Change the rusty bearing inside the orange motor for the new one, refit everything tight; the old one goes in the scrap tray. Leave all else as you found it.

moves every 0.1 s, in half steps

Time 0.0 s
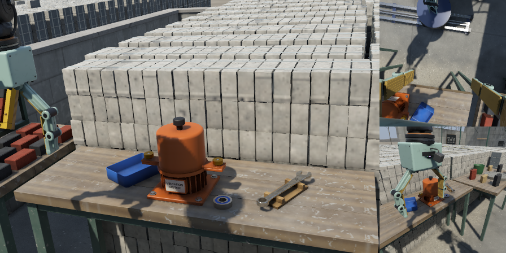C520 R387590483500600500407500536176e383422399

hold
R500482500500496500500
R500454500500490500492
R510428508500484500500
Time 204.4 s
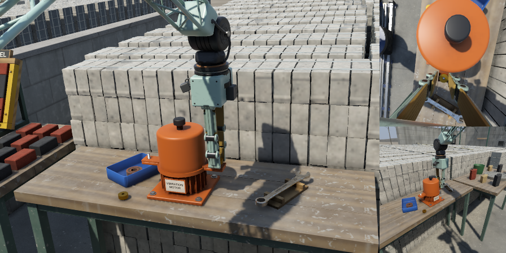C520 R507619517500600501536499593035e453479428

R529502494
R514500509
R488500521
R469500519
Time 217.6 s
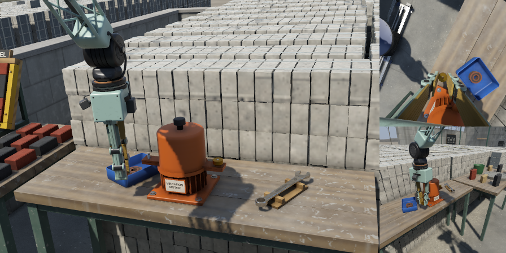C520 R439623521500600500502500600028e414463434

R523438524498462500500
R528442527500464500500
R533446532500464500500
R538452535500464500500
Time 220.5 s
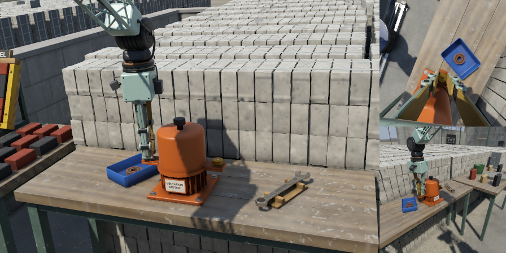C520 R456618538500600500517500599028e424477440

R500504500500544500500
R500504500500516500500
hold
hold
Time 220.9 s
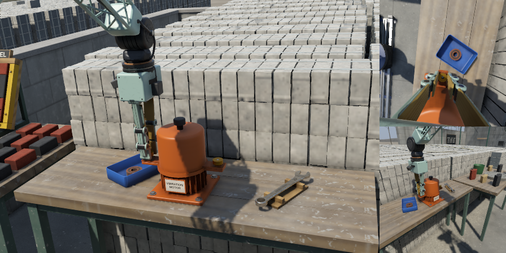C520 R456618538500600500537500593028e424477440

R500504500500500500510
R500504500500500500507
hold
hold
R494502501
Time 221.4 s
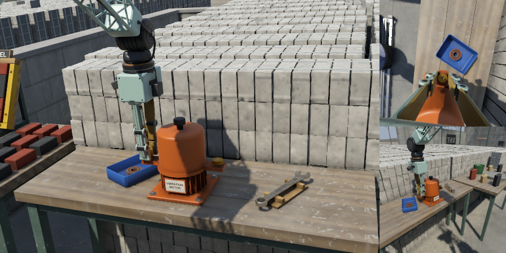C520 R456619538500600500537500593035e424477440

R478502505
R471504506
R493502495
R523500483
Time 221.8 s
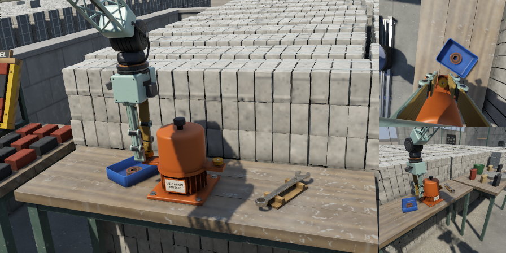C520 R452620539501600500536500593036e422477440

R540500477
R541500483
R530500496
R514500509
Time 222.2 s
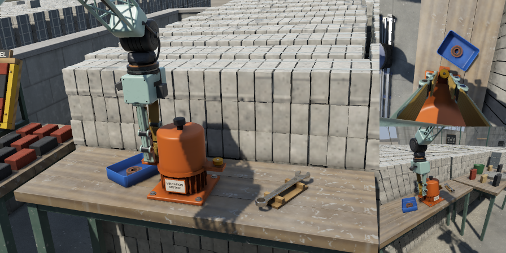C520 R460620536500600500537500593035e426477439

R488500521
R467500519
R457500519
R461500516502500500500
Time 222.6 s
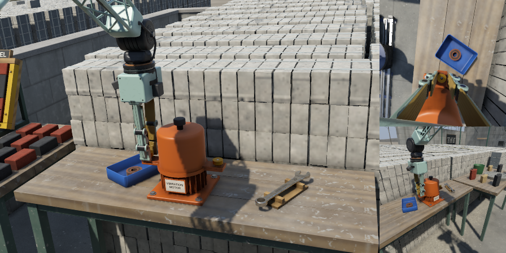C520 R455619539500600499536501593036e423479441

R472502502
R489500488
R514500481
R534500479
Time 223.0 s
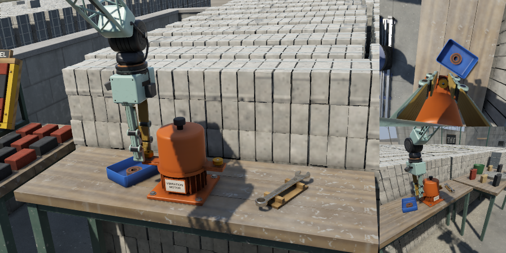C520 R452620538500600500536500593036e421476440

R543500479
R539500482
R530500496
R513500512
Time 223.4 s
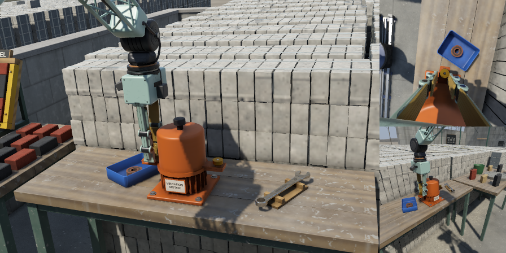C520 R460620536500600500536500593035e426477439

R486500521
R467500519
R457500521
R460500514
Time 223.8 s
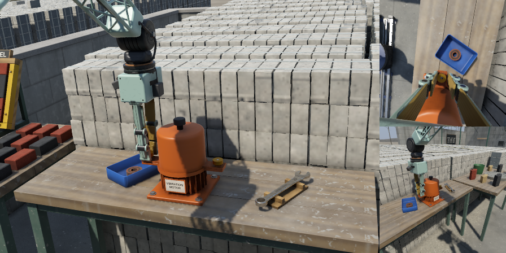C520 R455620539500600499536501593036e423479441

R472500504
R489500488
R514500479
R532500479
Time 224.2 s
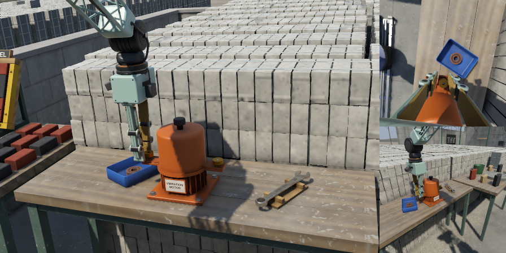C520 R452620538500600500536500593036e422476440

R543500479
R541500481
R528500496
R511500512
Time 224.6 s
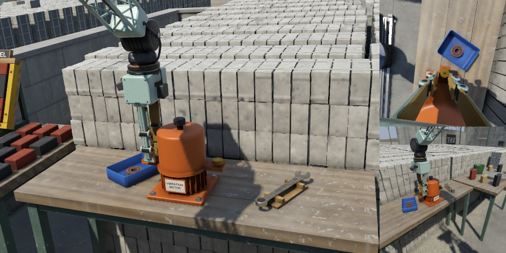C520 R460620536499600500536500593035e427477439

R486500521
R467500519
R457500521
R461500516
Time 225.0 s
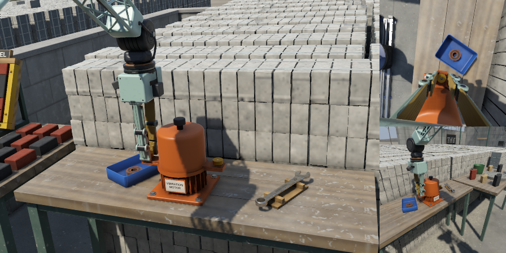C520 R455620539500600499536501593036e423479441

R472500504
R487500486
R514500479
R535500480
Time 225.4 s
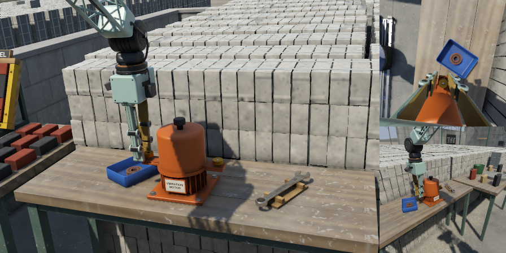C520 R452620539500600500536500593036e421476440

R546500484
R543500489
R527500494
hold
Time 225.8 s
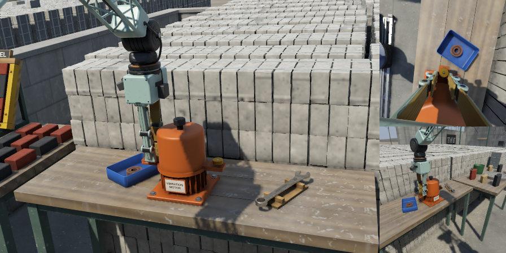C520 R460620536499600500536500593035e427477439

hold
hold
R501500504
R500500510
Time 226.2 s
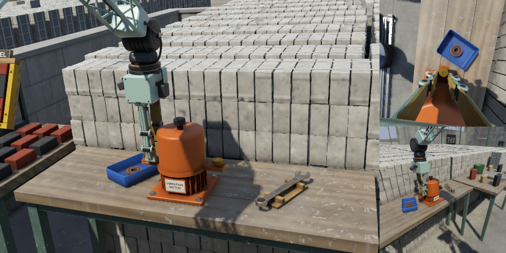C520 R460620537500600500536500593035e427478439

R487500515
R469500517
R457500521
R459500519
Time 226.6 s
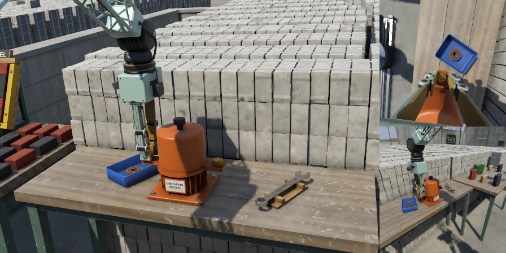C520 R455620539500600499536501593036e423479441

R472500502
R486500491
R510500481
R530500479
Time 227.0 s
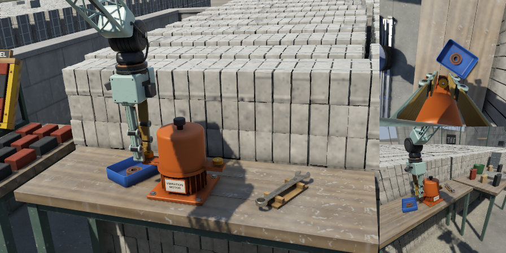C520 R452620538500600500536500593036e421477440

R543500479
R541500481
R530500496
R514500509
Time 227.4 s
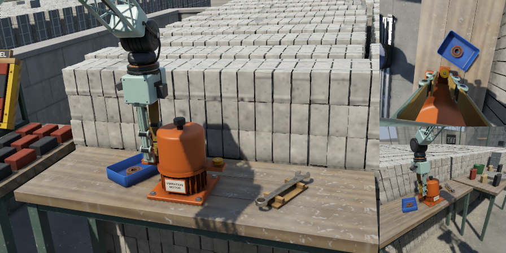C520 R460620536499600500536500593035e426477439

R490500520
R469500519
R459500521
R459500517
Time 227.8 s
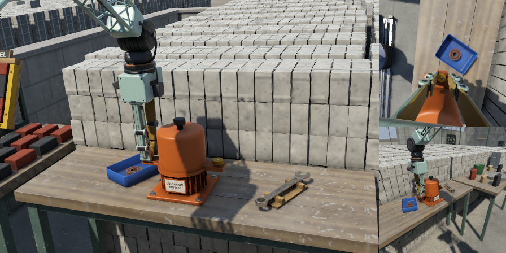C520 R455620539500600499536501593036e424479441

R470500504
R485500489
R512500481
R530500479
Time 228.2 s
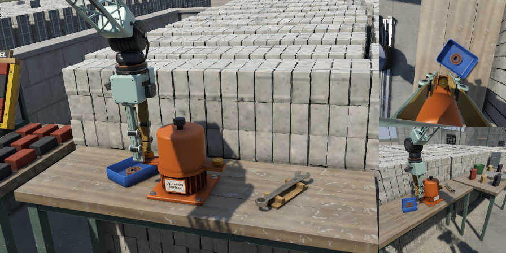C520 R451620539500600500536500593035e421477440

R543500479
R541498481
R529500494
R514500509
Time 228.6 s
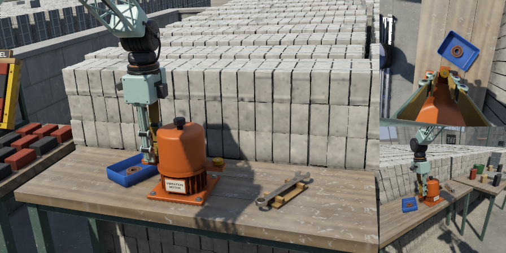C520 R460620536499600500536500593035e426477439

R490500520
R470500521
R457500521
R459500519
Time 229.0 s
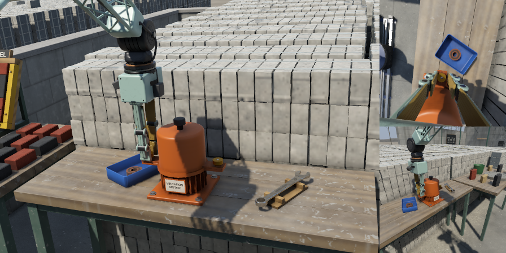C520 R455620539500600499536501593036e424479441

R470500504
R485500489
R512500479
R532500479
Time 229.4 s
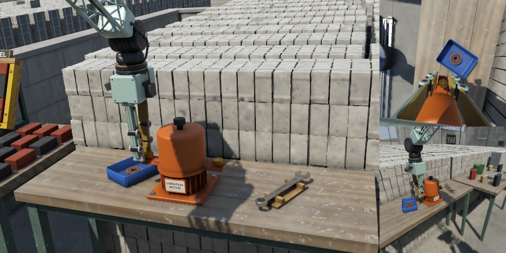C520 R452620539500600500536499593036e421476440

R543500479
R539498484
R529500494
R515500511
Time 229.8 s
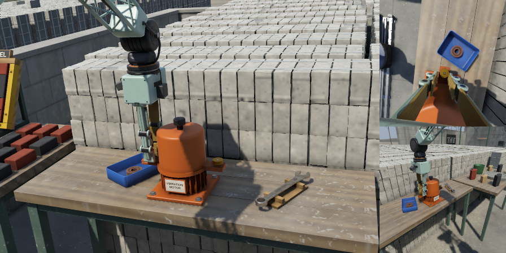C520 R460620536500600500536500593035e426477439

R490500520
R469500519
R457500521
R459500517
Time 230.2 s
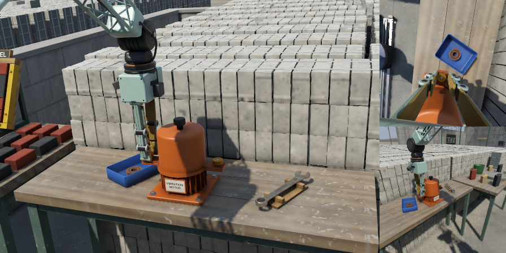C520 R455620539500600499536501593036e424479441

R468500505
R484500491
R510500481
R532500479
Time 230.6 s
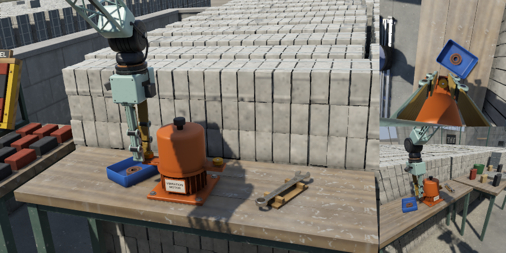C520 R451620539500600500536500593036e421477440

R547500482
R548500486
R531500493
hold
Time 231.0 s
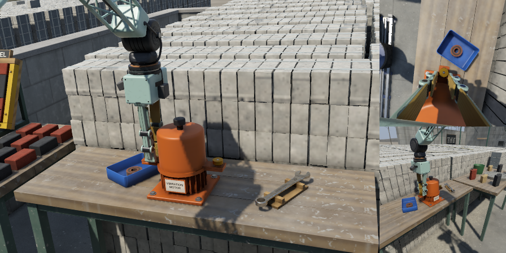C520 R461620536499600500536500593035e427477439

hold
hold
R501500504
R500500510
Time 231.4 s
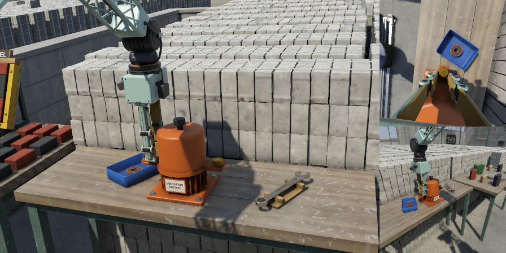C520 R460620536500600500536500593035e426478439

R487500515
R469500517
R457500521
R457500519
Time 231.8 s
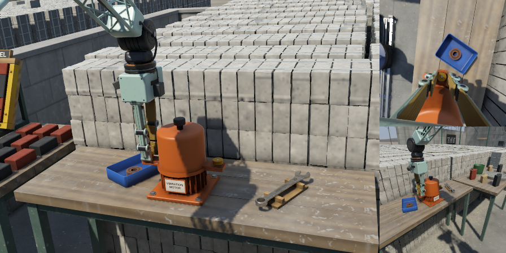C520 R456619539500600499536501593036e424479441

R468500505
R483502489
R510500480
R533500481
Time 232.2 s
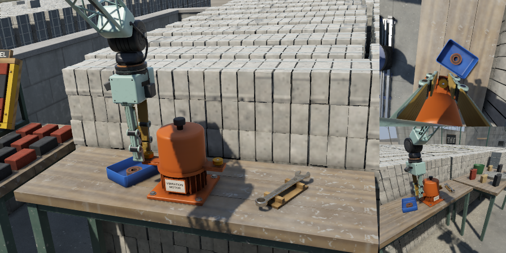C520 R452620539500600500536500593036e421476440

R545500478
R545500480
R532500495
R517500511
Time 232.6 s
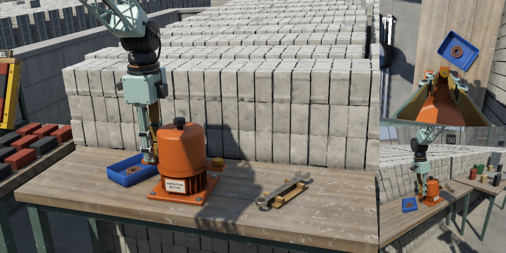C520 R460620536499600501536499593035e427476438

R488500521
R467500519
R456500515
R459502509502498498500
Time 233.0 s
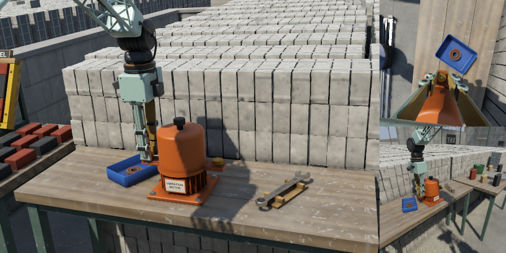C520 R456620539500600499536501593035e423479441

R485500497502484500500
R512498491500468502500
R525500491500462502500
R513500495500458502500
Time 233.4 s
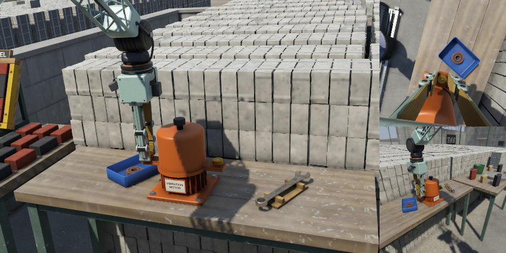C520 R455620538500600500518500598035e423477440

R504498497500442500500
R502500500500426500500
R500500500500432500465
R500500500500462500500
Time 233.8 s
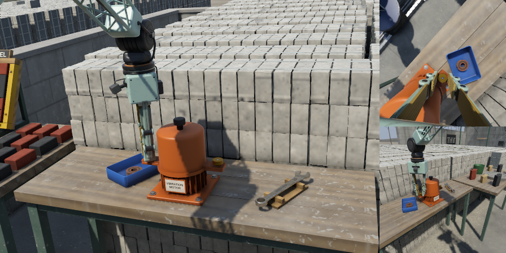C520 R456620538500600500471500596035e424477440

hold
R500500500500502500500
R500500500500518500500
R500500500500548500500
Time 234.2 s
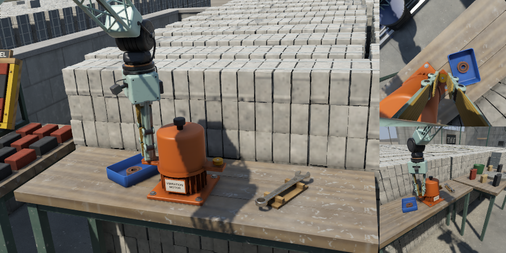C520 R456620538500600500470500595026e424477440

R500500500500572500500
R500500500500582500500
R500500500500582500500
R500500500500582500500
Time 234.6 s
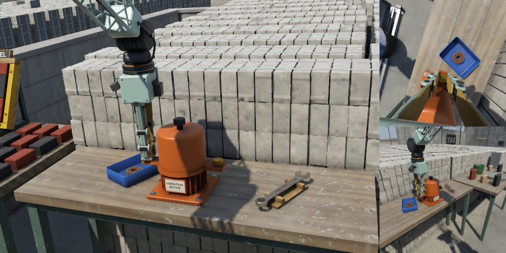C520 R456620538500600500525500597026e424477440

R500500500500584500500
R500500500500584500500
R500500500500584500500
R500500500500584500500
